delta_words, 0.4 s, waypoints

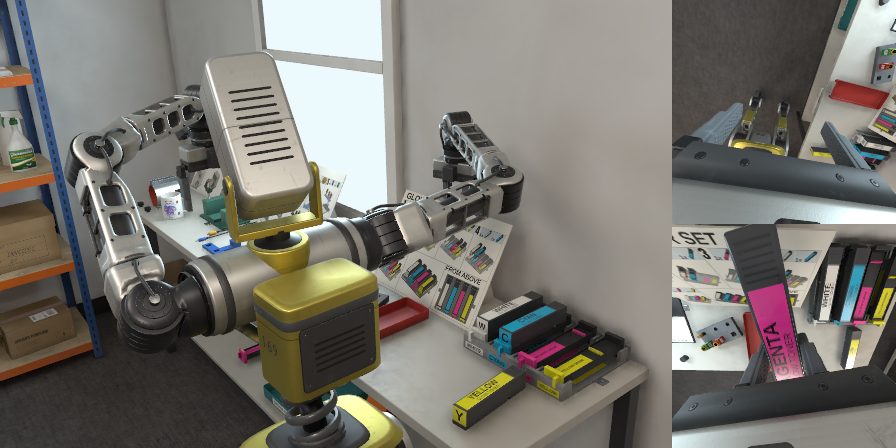R 271 565 1545, 0 100 0, 76 0 -65, 39. L -283 430 1306, 0 100 0, 82 0 57, 110. Base. Camera 901, -2 36 93, 100 6 0

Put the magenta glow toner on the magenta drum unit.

R up 1 tipaway 0 close 10 L left 1 tipaway 0 B419500497
